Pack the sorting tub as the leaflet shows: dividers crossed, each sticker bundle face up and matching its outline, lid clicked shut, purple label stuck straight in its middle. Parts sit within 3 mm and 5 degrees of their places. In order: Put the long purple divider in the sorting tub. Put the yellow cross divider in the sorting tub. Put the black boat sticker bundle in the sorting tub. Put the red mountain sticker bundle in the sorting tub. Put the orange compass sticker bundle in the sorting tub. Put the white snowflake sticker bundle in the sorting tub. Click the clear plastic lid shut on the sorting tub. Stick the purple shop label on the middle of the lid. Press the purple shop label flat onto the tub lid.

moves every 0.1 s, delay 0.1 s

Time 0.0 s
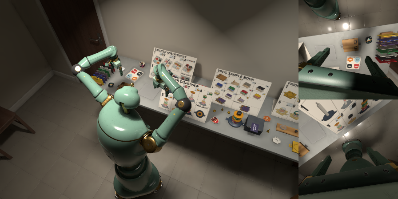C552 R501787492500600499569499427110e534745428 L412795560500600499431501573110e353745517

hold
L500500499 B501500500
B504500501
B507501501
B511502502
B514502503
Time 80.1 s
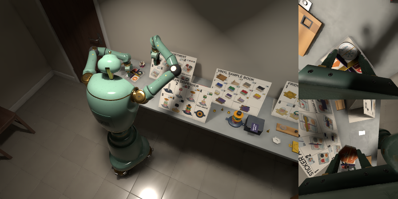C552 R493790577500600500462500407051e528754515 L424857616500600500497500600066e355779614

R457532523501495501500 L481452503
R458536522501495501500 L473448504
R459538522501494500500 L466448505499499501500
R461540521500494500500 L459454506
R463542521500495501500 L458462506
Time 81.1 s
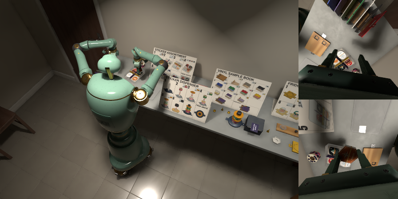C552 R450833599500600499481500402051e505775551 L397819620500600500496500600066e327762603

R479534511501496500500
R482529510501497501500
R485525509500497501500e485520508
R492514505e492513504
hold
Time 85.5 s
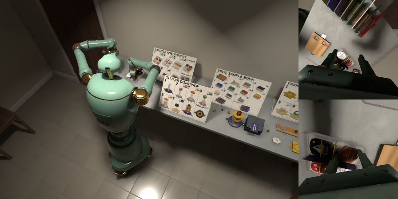C552 R437864606500600500486500401056e491795559 L397819620499600500496500600066e327762603

R500493499
R500488499
R500483499
R500479500
R500474500
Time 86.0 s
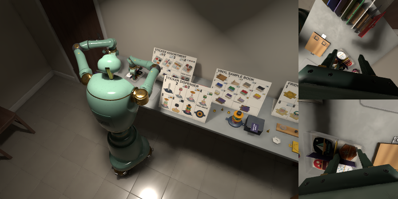C552 R437859606500600500486500401056e492792559 L397819620499600500496500600066e327762603

R500472499
R500477499
R500484499
R500492499
hold
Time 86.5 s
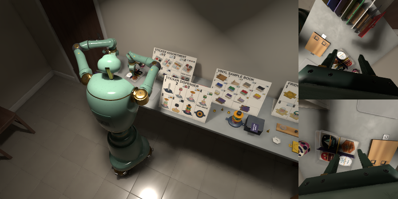C552 R437847606500600500486500401056e492784559 L397819620499600500496500600066e327762603

hold
L500499499500507500540
L500499499500515500540
L500500499500522500527
R499498499500499500540 L500500499500527501500
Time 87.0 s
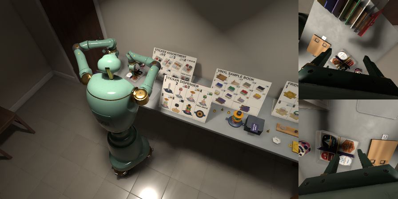C552 R437847606500600500486500401056e492784559 L397819620500600500507500600106e327763603

R495493492500495500540 L500500500500531501500
R490486483500491500540 L500500499499532500500
R484479473500486500515 L500500499499530500500
R478475465500482500500 L500500499500527501500
R477478461500480500500 L500500499500520501500
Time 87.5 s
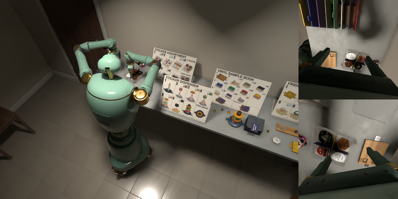C552 R433841599500600500499500400110e493780558 L397819620500600500560500580110e326768605

R478484462499481500500 L500499499500514500500
R482491469499486500500e496497501
R487495479499491500500 L500500500500502500500
R493498489499495500500 L500500500
hold
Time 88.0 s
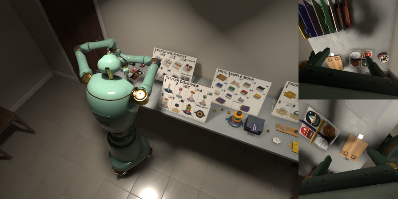C552 R423833582500600500528500404110e492775557 L397819620500600500577500564110e327770606

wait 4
L500499499
hold
hold
hold
B500501494
B499504483
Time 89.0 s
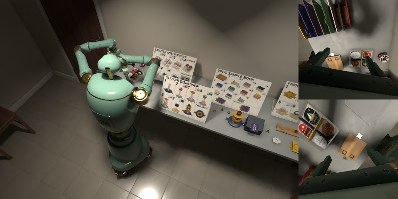C552 R422833581500600500529500404110e491774557 L397819620500600500577500564110e327769606

B499507470
L500499499 B499509459
B498511450
B497513441
B498515433
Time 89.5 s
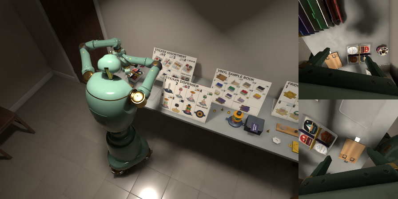C552 R431833579500600500515500401110e496774542 L412819621500600500585500552110e342769619

B498516428
B498516425
B498517424
B497517426
B497516429
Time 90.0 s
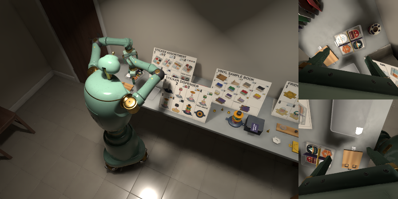C552 R445833570500600500487500401110e498775517 L439819616500600500596500526110e372769633

B498514434
B498513441
B498511450
B499509460
B499507471
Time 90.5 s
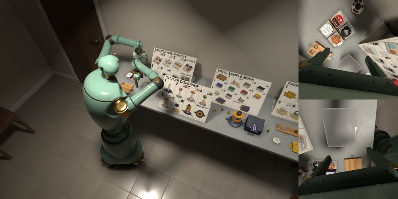C552 R455833561500600500465500406110e495775498 L459819607500600500600500504110e396769639

B499504483
hold
hold
hold
R495509500500496500500 L507502491500505500500
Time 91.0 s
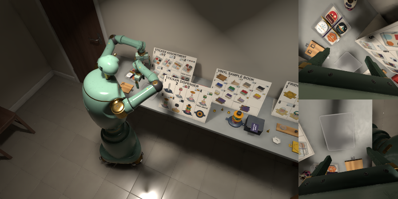C552 R457833559500600500461500408110e494774496 L462819604500600500600500500110e399769639

R490519500500493500500 L516506480500511500500
R487527500500490500500 L524512471500517500500
R486531501500488500500 L530516465500521500500
R488526501500490500500 L532522462500524500500
R492518500500493500500 L532527461500525500500
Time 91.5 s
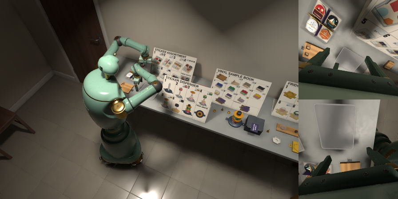C552 R451844559500600500475500403110e493780500 L472824593499600500597501476110e413772634

R496509500501496500500 L531531462500525499500
L529533464500525499500
L525533469500523499500
L522530473500520499500
L517525479500516499500
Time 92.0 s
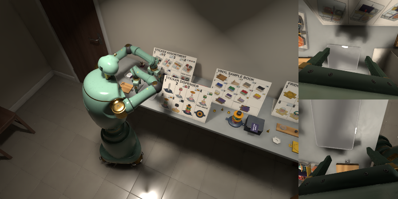C552 R449849559500600500482500402110e493783501 L489841574499600500576501435110e434786620

L512518485500511499500
L506509493500506499500
L502503498
hold
hold
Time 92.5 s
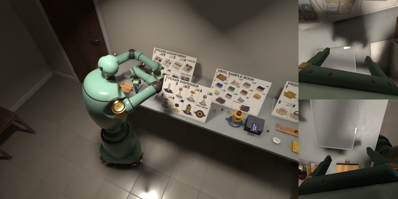C552 R449849559500600500482500402110e493783501 L494849567500600500563500423110e440793614

R496503501500500500460 L503503501500500500460
R491506503499500500460 L506507502500500500460
R490508503499500500460 L507510503500500500460
R491510502500500500470 L507512503500500499474
R491517501 L507518501
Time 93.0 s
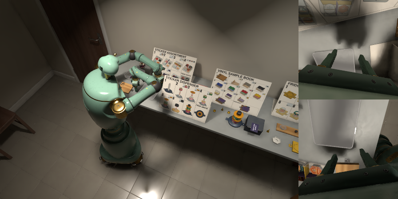C552 R446852561500600499481499402055e491785504 L497853568500600500563500423044e440796612

R492524499 L506523501
R495526499 L502524501
R498523500 L499520500
R502515500 L496512498
R506506501 L493504498
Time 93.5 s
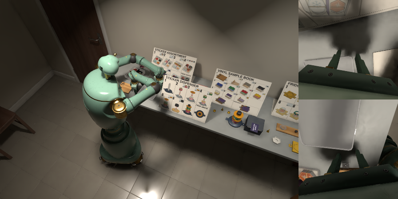C552 R443864561500600500482500402044e490793506 L499865569500600500564500423044e440804611

R508502502 L492500498
R508500502 L492500498
hold
L495500498
hold
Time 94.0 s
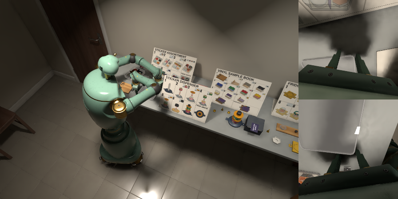C552 R445865561499600499482499402044e490793505 L497865568502600500564499423044e439804613

hold
R506493501 L495494498
R506485501e502492497 L495486498
R506475501e502486497 L495477497
R506467500500500498500e503479495 L494469499500499502500
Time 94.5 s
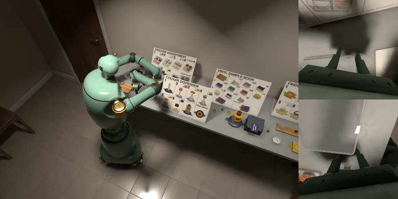C552 R445861561498600499482499402045e491790504 L496861568502600500564499423045e439800613

R508461499501495498500 L494463506499494502500
R509459498501489498500 L493461513499489502500
R511462498501485498500 L491464519499484502500
R513468498501483498500 L491470522498483502500
R513477500501486497500 L492479518498486502500
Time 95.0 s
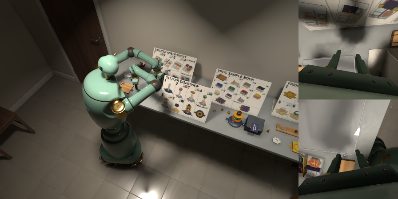C552 R447842559497600499501499400045e492777501 L495841576502600501577499437045e435786619

R511484502501491497500 L493486512499490502500
R508491502 L494493504499495502500
R507496502502500498500
R506498502
L495500496
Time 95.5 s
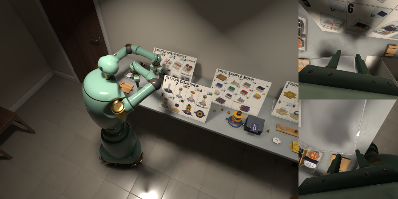C552 R449837559498600498515499401045e492774500 L495836582502600501585499447046e433783621

hold
B498499508
B495498523
B492497539
B489496552
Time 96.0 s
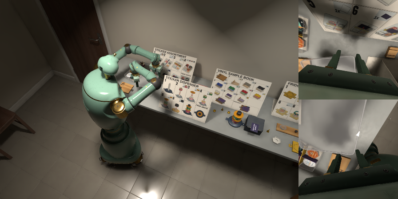C552 R445837561498600498520499402045e490774505 L490836585502600501587499451046e424783622

B488494562
B487493566
B486494566
B487495561
B490495552
